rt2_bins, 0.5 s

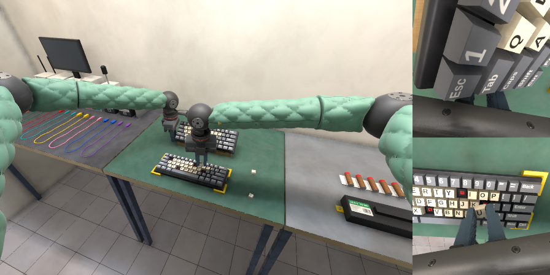R 651 118 69, 0 -1 -100, 14 -99 1, 16. L 858 304 14, 0 0 -100, -100 -2 0, 16. Camera 151 18 577, 79 13 -60, 16 -99 0

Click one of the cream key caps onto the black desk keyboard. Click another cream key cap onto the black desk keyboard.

0 143 150 113 128 128 72 255 128 128 128 128 128 128 255
